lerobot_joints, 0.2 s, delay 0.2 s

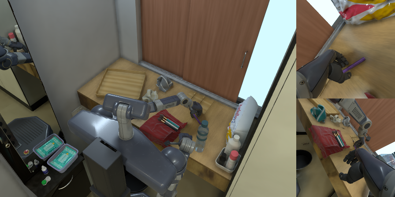R joints -35 5 29 135 15 -100 -19, 368 -108 914, 7 5 -100, 85 53 9, 40, tips 15 19 124, 21 74 126, 4 74 125, -12 75 122, -28 77 109. L joints -6 67 -53 26 51 -46 -6, 706 -26 813, 1 -1 -100, -86 51 -1, 26, tips 15 -26 124, 22 -67 126, 4 -67 125, -13 -67 122, -28 -70 109. Torso joints 551. Base. Camera -453 -498 2235, 55 43 -72, 60 -80 -1
{"right_j1.pos": -34.7, "right_j2.pos": 5.0, "right_j3.pos": 29.1, "right_j4.pos": 134.9, "right_j5.pos": 15.5, "right_j6.pos": -100.4, "right_j7.pos": -18.8, "right_grip.pos": 42, "right_thumb_x.pos": 15.1, "right_thumb_y.pos": 19.0, "right_thumb_z.pos": 124.4, "right_index_x.pos": 20.8, "right_index_y.pos": 74.3, "right_index_z.pos": 125.7, "right_middle_x.pos": 3.6, "right_middle_y.pos": 74.2, "right_middle_z.pos": 125.1, "right_ring_x.pos": -12.4, "right_ring_y.pos": 74.6, "right_ring_z.pos": 121.9, "right_little_x.pos": -27.6, "right_little_y.pos": 77.1, "right_little_z.pos": 109.2, "left_j1.pos": -6.5, "left_j2.pos": 66.7, "left_j3.pos": -52.8, "left_j4.pos": 25.8, "left_j5.pos": 50.8, "left_j6.pos": -45.7, "left_j7.pos": -5.6, "left_grip.pos": 27, "left_thumb_x.pos": 15.2, "left_thumb_y.pos": -26.4, "left_thumb_z.pos": 124.4, "left_index_x.pos": 21.5, "left_index_y.pos": -67.2, "left_index_z.pos": 125.8, "left_middle_x.pos": 4.0, "left_middle_y.pos": -67.4, "left_middle_z.pos": 125.3, "left_ring_x.pos": -12.9, "left_ring_y.pos": -67.4, "left_ring_z.pos": 121.9, "left_little_x.pos": -27.8, "left_little_y.pos": -69.8, "left_little_z.pos": 109.2, "t1.pos": 550.9, "forward.pos": 0.0, "left.pos": 0.0, "turn_left.pos": 0.0}

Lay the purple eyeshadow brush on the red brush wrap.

{"right_j1.pos": -34.6, "right_j2.pos": 5.1, "right_j3.pos": 29.1, "right_j4.pos": 134.8, "right_j5.pos": 15.5, "right_j6.pos": -100.4, "right_j7.pos": -18.9, "right_grip.pos": 42, "right_thumb_x.pos": 15.3, "right_thumb_y.pos": 19.1, "right_thumb_z.pos": 124.6, "right_index_x.pos": 20.8, "right_index_y.pos": 74.8, "right_index_z.pos": 125.2, "right_middle_x.pos": 3.9, "right_middle_y.pos": 74.7, "right_middle_z.pos": 125.6, "right_ring_x.pos": -12.5, "right_ring_y.pos": 74.5, "right_ring_z.pos": 122.0, "right_little_x.pos": -27.1, "right_little_y.pos": 77.2, "right_little_z.pos": 109.0, "left_j1.pos": -6.5, "left_j2.pos": 66.5, "left_j3.pos": -52.7, "left_j4.pos": 25.6, "left_j5.pos": 50.8, "left_j6.pos": -45.5, "left_j7.pos": -5.7, "left_grip.pos": 16, "left_thumb_x.pos": 15.2, "left_thumb_y.pos": -32.7, "left_thumb_z.pos": 124.3, "left_index_x.pos": 21.5, "left_index_y.pos": -61.2, "left_index_z.pos": 125.8, "left_middle_x.pos": 4.0, "left_middle_y.pos": -62.4, "left_middle_z.pos": 125.3, "left_ring_x.pos": -12.9, "left_ring_y.pos": -61.4, "left_ring_z.pos": 121.9, "left_little_x.pos": -27.8, "left_little_y.pos": -64.8, "left_little_z.pos": 109.2, "t1.pos": 550.8, "forward.pos": 0.0, "left.pos": 0.0, "turn_left.pos": 0.0}
